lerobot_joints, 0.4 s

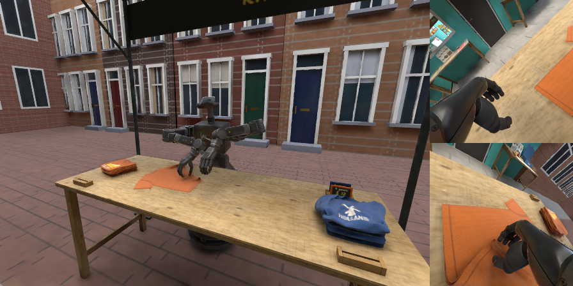R joints 103 -1 -97 84 63 -105 123, 525 42 42, 1 -1 -100, 75 -66 1, 33, tips 15 23 124, 21 71 125, 4 72 125, -12 72 122, -28 74 109. L joints 128 46 -117 88 89 -53 34, 629 255 143, 0 0 -100, -99 16 0, 49, tips 15 -15 124, 21 -79 125, 4 -79 125, -12 -80 121, -28 -82 109. Torso joints 183. Base. Camera 1568 746 545, -88 -41 -22, -42 91 0
{"right_j1.pos": 102.6, "right_j2.pos": -0.9, "right_j3.pos": -96.7, "right_j4.pos": 83.9, "right_j5.pos": 63.0, "right_j6.pos": -105.3, "right_j7.pos": 123.2, "right_grip.pos": 35, "right_thumb_x.pos": 14.7, "right_thumb_y.pos": 23.1, "right_thumb_z.pos": 124.3, "right_index_x.pos": 20.9, "right_index_y.pos": 71.3, "right_index_z.pos": 125.3, "right_middle_x.pos": 3.9, "right_middle_y.pos": 71.6, "right_middle_z.pos": 125.2, "right_ring_x.pos": -12.4, "right_ring_y.pos": 72.1, "right_ring_z.pos": 121.9, "right_little_x.pos": -27.8, "right_little_y.pos": 74.0, "right_little_z.pos": 109.5, "left_j1.pos": 127.9, "left_j2.pos": 46.4, "left_j3.pos": -117.3, "left_j4.pos": 88.2, "left_j5.pos": 89.4, "left_j6.pos": -52.8, "left_j7.pos": 34.3, "left_grip.pos": 51, "left_thumb_x.pos": 14.6, "left_thumb_y.pos": -14.9, "left_thumb_z.pos": 124.4, "left_index_x.pos": 21.0, "left_index_y.pos": -79.0, "left_index_z.pos": 125.5, "left_middle_x.pos": 3.7, "left_middle_y.pos": -79.3, "left_middle_z.pos": 125.5, "left_ring_x.pos": -12.4, "left_ring_y.pos": -79.8, "left_ring_z.pos": 121.3, "left_little_x.pos": -27.5, "left_little_y.pos": -81.7, "left_little_z.pos": 109.3, "t1.pos": 182.5, "forward.pos": 0.0, "left.pos": 0.0, "turn_left.pos": 0.0}

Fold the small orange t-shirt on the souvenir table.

{"right_j1.pos": 101.0, "right_j2.pos": -0.6, "right_j3.pos": -96.0, "right_j4.pos": 82.3, "right_j5.pos": 63.7, "right_j6.pos": -104.9, "right_j7.pos": 124.1, "right_grip.pos": 46, "right_thumb_x.pos": 14.7, "right_thumb_y.pos": 18.4, "right_thumb_z.pos": 124.3, "right_index_x.pos": 20.9, "right_index_y.pos": 75.2, "right_index_z.pos": 125.4, "right_middle_x.pos": 3.9, "right_middle_y.pos": 75.6, "right_middle_z.pos": 125.2, "right_ring_x.pos": -12.5, "right_ring_y.pos": 76.2, "right_ring_z.pos": 122.0, "right_little_x.pos": -27.9, "right_little_y.pos": 77.8, "right_little_z.pos": 109.5, "left_j1.pos": 127.9, "left_j2.pos": 46.4, "left_j3.pos": -117.3, "left_j4.pos": 88.2, "left_j5.pos": 89.4, "left_j6.pos": -52.8, "left_j7.pos": 34.3, "left_grip.pos": 52, "left_thumb_x.pos": 14.6, "left_thumb_y.pos": -14.6, "left_thumb_z.pos": 124.4, "left_index_x.pos": 21.0, "left_index_y.pos": -79.1, "left_index_z.pos": 125.5, "left_middle_x.pos": 3.7, "left_middle_y.pos": -79.4, "left_middle_z.pos": 125.5, "left_ring_x.pos": -12.4, "left_ring_y.pos": -79.9, "left_ring_z.pos": 121.3, "left_little_x.pos": -27.5, "left_little_y.pos": -81.9, "left_little_z.pos": 109.3, "t1.pos": 182.5, "forward.pos": 0.0, "left.pos": 0.0, "turn_left.pos": 0.0}
